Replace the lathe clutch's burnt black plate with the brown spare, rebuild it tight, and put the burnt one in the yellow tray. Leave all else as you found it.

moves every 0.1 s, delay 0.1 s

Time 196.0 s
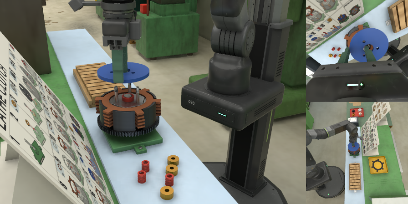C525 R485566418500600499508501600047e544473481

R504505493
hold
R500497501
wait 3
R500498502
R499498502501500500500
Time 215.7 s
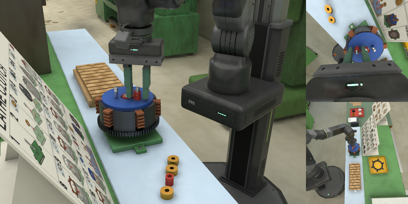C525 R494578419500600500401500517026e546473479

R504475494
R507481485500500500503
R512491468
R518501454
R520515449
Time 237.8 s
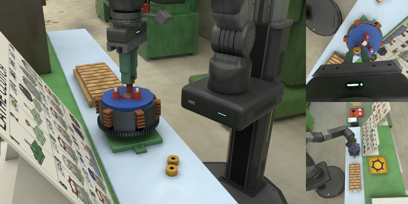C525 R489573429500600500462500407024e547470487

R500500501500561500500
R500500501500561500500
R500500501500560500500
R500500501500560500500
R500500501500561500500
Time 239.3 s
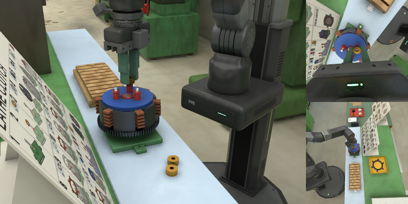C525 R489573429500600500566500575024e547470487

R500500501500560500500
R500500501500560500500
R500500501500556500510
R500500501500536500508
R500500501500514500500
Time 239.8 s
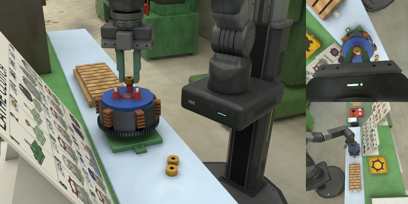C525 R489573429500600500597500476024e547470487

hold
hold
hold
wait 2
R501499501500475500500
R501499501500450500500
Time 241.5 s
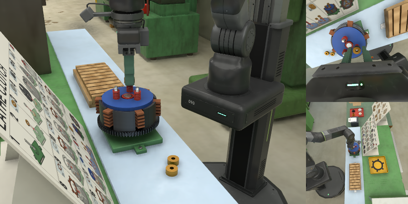C525 R489573429500600500479500598032e547470487

R501500501500440500500
R500499501500440500500
R500499501500439500500
R501499501500439500500
R501500501500440500500
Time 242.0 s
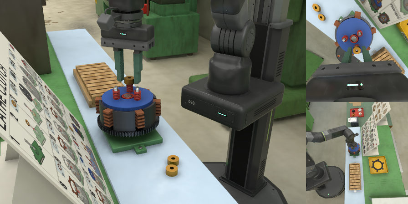C525 R488573429500600500403500523032e547470487

R501500501500440500500
R500499501500439500500
R500499501500439500500
R501499501500440500500
R501500500500440500500
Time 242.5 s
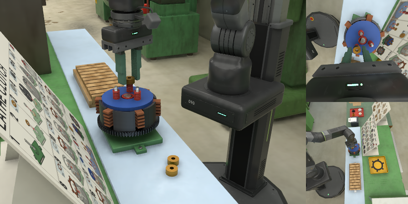C525 R489573429500600500437500422032e546471487

R501499500500440500500
R500499501499439500500
R500499501499439500500
R501500501500444500486
R501500501500465501500
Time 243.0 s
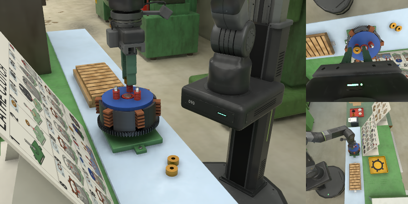C525 R489573429500600500542500409032e546471487

R501499501500487500500
hold
R500499501500504500500
R500499501499525500500
R500499501499548500492
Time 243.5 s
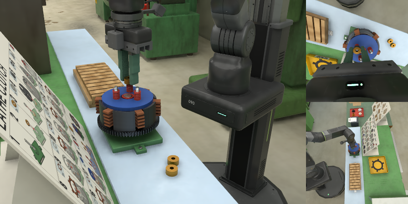C525 R489573429500600500567500426024e546471487

R501499501500558500500
R501499501500560500500
R501499501500561500500
R500499501500561500500
R500499501500560500500
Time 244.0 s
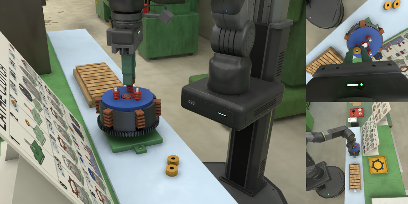C525 R489573429500600500473500404024e547470487

R500499501500560500500
R501499501500561500500
R501499500500561500500
R500499500500560500500
R500499501500560500500
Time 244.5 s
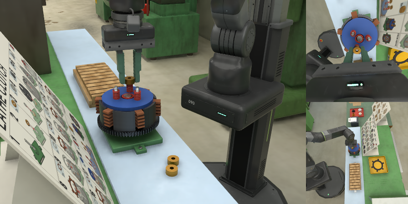C525 R489573429500600500404500472024e547470487

R500499501500561500500
R500499501500561500500
R500499500500560500500
R500499500500560500500
R500499501499561500500
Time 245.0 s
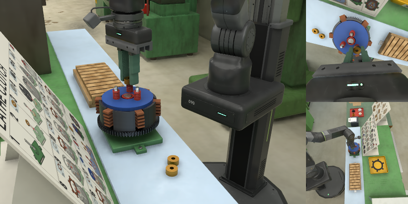C525 R489573429500600500441500581024e546471487

R500499501499561500500
R500499501500560500500
R500499501500560500500
R500499501500561500500
R500499501500561500500
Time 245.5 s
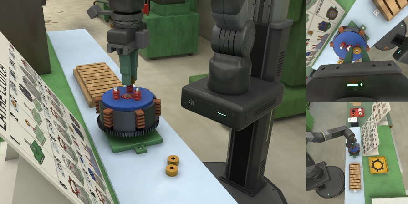C525 R489573429500600500547500588024e546471487

R500499501500561500500
R500499501500560500500
R500499501500560500500
R500499501500556500510
R500499501500535500507
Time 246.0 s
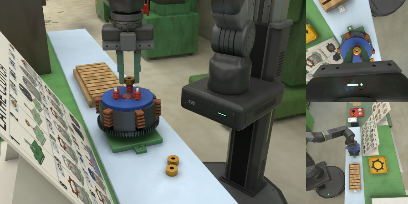C525 R489574429500600500600500496024e546471487

R500499501500514500500
hold
R501499501
hold
hold
hold
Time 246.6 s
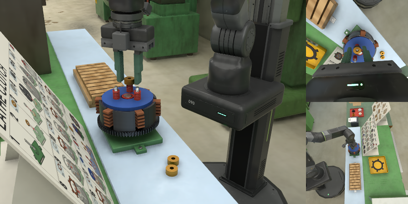C525 R489573429500600500593500464034e546471487

hold
hold
hold
hold
R500499501500475500500
R500499501500450500500
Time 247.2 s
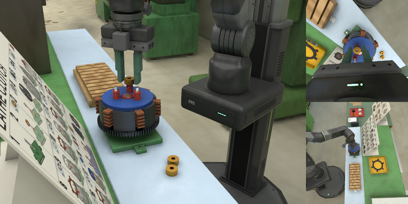C525 R489573429500600500593500464031e546471487

R501500501500440500500
R501500500500440500500
R501499500500440500500
R500499501500439500500
R501499501500439500500
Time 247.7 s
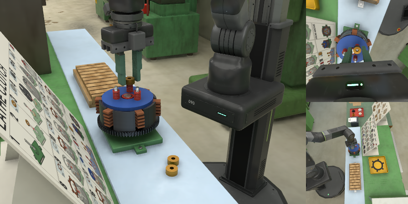C525 R489573429500600500572500570031e546471487

R501499501500440500500
R501499501500440500500
R500499501500439500500
R500500501500439500500
R500500501500440500500
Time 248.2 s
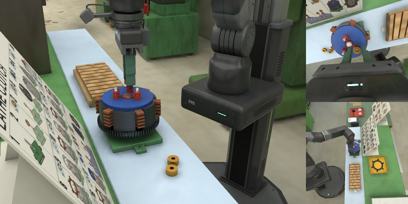C525 R489573429500600500468500595031e547471487

R501499501500440500500
R501499501500440500500
R501499501500439500500
R500500500500439500500
R500499500500440500500
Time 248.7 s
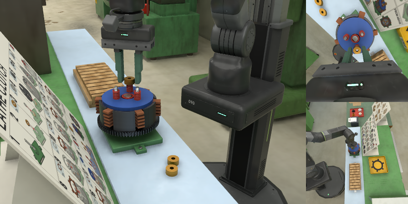C525 R489573429500600500403500523031e547470487

R500499501500440500500
R501499501500439500500
R501500501500439500500
R501500501500440500500
R500499501500440500500
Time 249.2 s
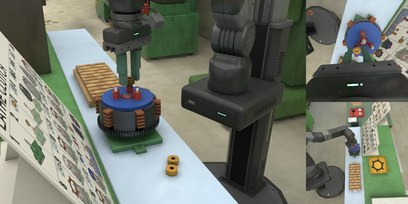C525 R489573429500600500437500422031e546471487

R500499501499440500500
R501499501499439500500
R501499501500439501500
R500499501500444501487
R500499501500465500500
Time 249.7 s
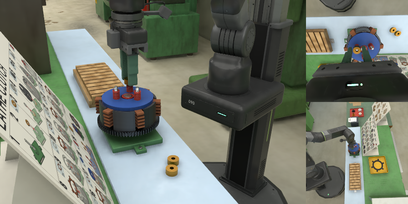C525 R489573429500600500552500414031e547470487

R501499501500487500500
hold
hold
hold
R500500501500504500500
R500500501500525500492
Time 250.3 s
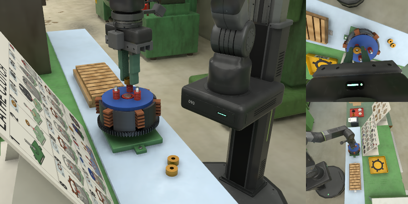C525 R489573429500600500568500427024e547470487

R500500501500547500500
R500500500500558500500
R501500500500560500500
R501500500500561500500
R500500501499561500500
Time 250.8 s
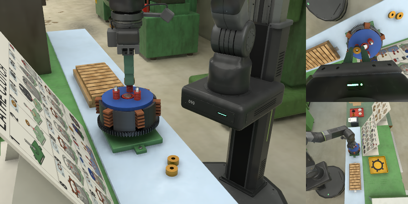C525 R489573429500600500495500400024e546471487

R500500501499560500500
R500500500500560500500
R500500500500561500500
R501500501500561500500
R500500501500560500500
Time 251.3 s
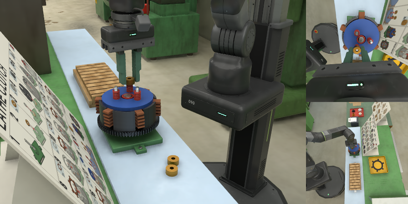C525 R489573429500600500408500461024e546471487

R500500500500560500500
R500500500500561500500
R500500501500561500500
R500500501500561500500
R500500500500560500500
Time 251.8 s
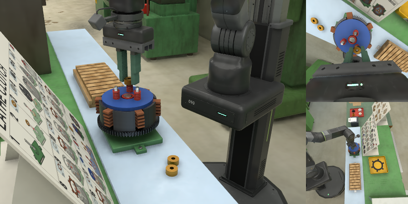C525 R489573429500600500418500557024e546471487

R500500500500560500500
R500500500500561500500
R500500501500561500500
R500500501500560500500
R500500501500560500500
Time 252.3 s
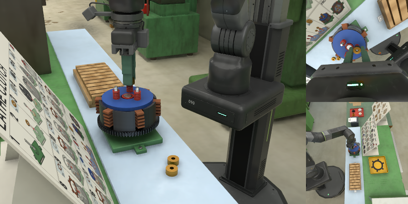C525 R489574429500600500516500599024e546471487

R500500500500561500500
R500500500500561500500
R500500500500560500500
R500500501500560500500
R500500501500556500510
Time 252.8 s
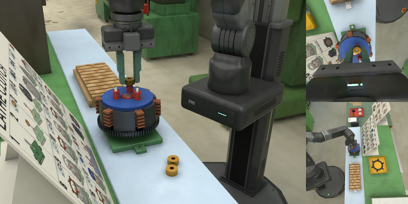C525 R489574429500600500596500529024e546471487

R500500501500536500507
R501500500500514500500
hold
R501499501
hold
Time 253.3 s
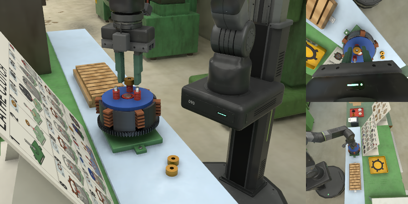C525 R489574429500600500593500464031e546471487

R500499501
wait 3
R501499501500475500500
R501499501500450500500
R501499501500440500500
R500500501500440500500
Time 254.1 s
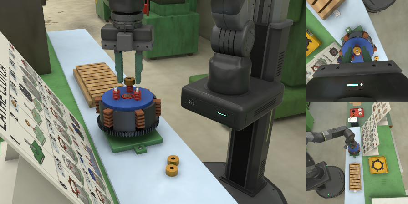C525 R489574429500600500599500488031e546471487

R500500501500440500500
R500499501500439500500
R501499501500439500500
R501499500499440500500
R501500500500440500500
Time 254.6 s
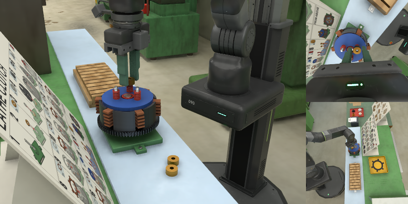C525 R489574429500600500544500590031e546471487

R500499501500439500500
R500499501500439500500
R500499501500440500500
R501500501500440500500
R501500501500440500500
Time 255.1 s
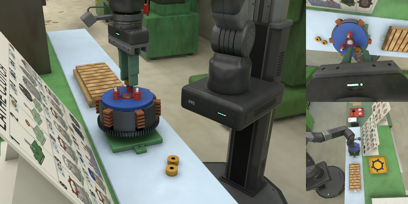C525 R489574429500600500448500585031e546471487

R501499501500439500500
R500499501500439500500
R500499501500440500500
R500500501500440500500
R501499501500439501500
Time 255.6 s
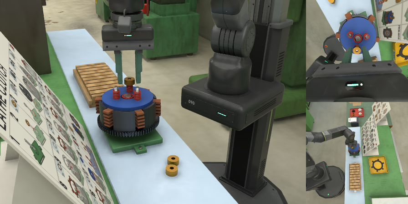C525 R489574429500600500402500479031e546471486

R501499501499439500500
R501499501500440500500
R500500501500440500500
R501500500500439500500
R500499501500440500500
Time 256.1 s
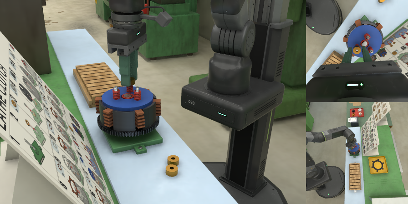C525 R489574429500600500476500403031e546471486

R500499501499440500500
R501499501499444500479
R501499501500465500500
R501499501500487500500
R500500500500497500500
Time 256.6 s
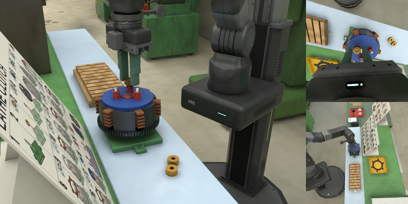C525 R489574429500600500567500425031e546471487

hold
hold
hold
hold
R500500501500525500500
R500500501500550500500
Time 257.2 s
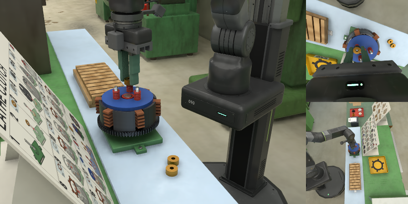C525 R489574429500600500569500427024e546471486

R500500501500560501500
R500500500500560501500
R500500500500561500500
R500500501500561500500
R500500501500560500500
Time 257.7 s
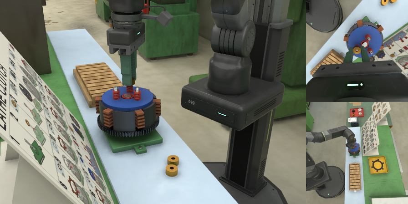C525 R489574429500600500473500404024e546471487

R500500501500560500500
R500500500500561500500
R500500500500561500500
R500500501500560500500
R500500501500560500500
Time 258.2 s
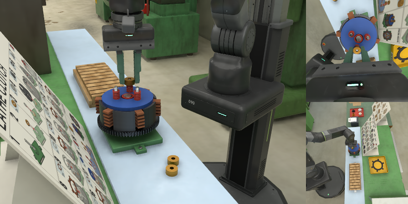C525 R489574429500600500400500494024e546471487

R500500501500561500500
R501500501500561500500
R501500500500561500500
R500500501500561500500
R500500501500561500500
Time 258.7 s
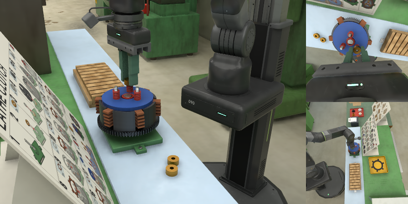C525 R489574429500600500441500581024e546471487

R501499501500561500500
R501499501500561500500
R501499500499559500500
R500499500499545500500
R500499501500530500500
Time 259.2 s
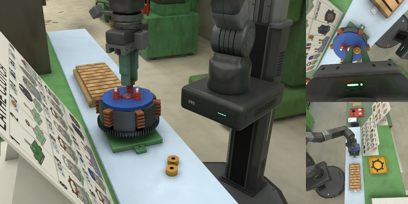C525 R489574429500600500553500585023e546471486

R500499501500523500500
R500499501500521500500
R500499500500521500500
R500499500500522500500
R500499500500521501500
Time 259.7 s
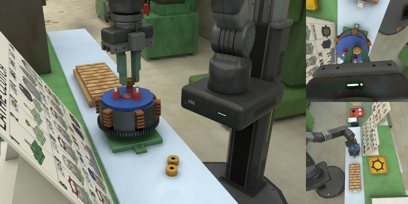C525 R489574429500600500582500557023e546471486

R500499500500521501500
R500499501500500500500
hold
hold
hold
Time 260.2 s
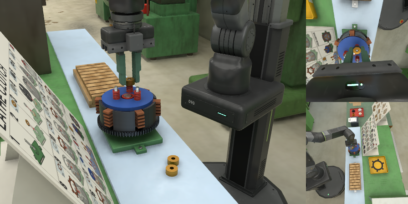C525 R489574429500600500588500547023e546471486

hold
R501499500500499500511
hold
hold
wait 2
R501494501500499500500
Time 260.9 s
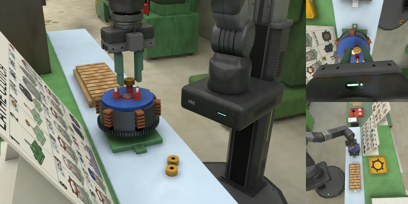C525 R489574429500600500588500548034e546471486

R501485501500498500500
R504483497500491500500
R507490491500481500500
R512496484500469500500
R515499479500459500500
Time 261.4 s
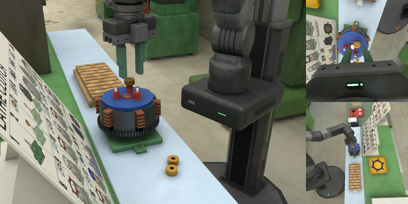C525 R491568426500600500576500565034e548470487

R517499477500453500500
R517500476499451500500
R518500476499451500500
R518500476500451500500
R518501475500450500500
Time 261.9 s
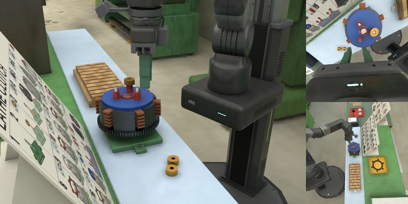C525 R500569413500600500499500600034e550472482

R518505475500450499500
R518513476500451499500
R517521476500451500500
R516531477499454500500
R515541480499458500500
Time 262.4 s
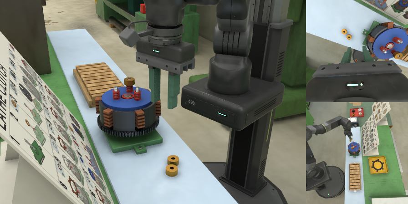C525 R508574401500600501426500567034e551476472

R512544485500467500500
R509540489500476500500
R505532494499485500500
R502523498499493500500
R501513500
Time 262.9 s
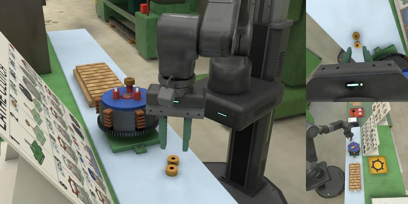C525 R514597393500600500401500517034e551484459

R500505501
hold
hold
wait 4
R500498502
hold
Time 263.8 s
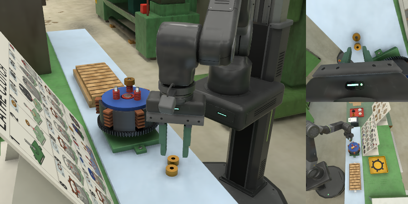C525 R514599393500600500401500516034e550485457

R500499501
hold
R500501501
R500505501
R499510501
R499511501
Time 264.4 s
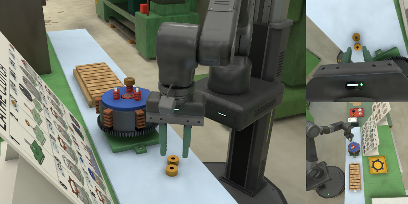C525 R514599393500600500401500516034e550485457

R499508501
R500504501
hold
hold
R500499501500500500482
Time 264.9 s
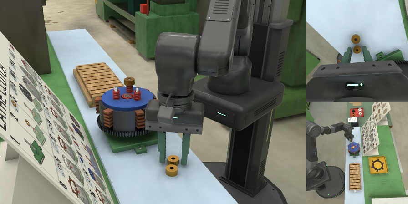C525 R513604392500600500401500516034e549487455

hold
R500500501
hold
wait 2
R500487501500500500490
R500473502500499500500
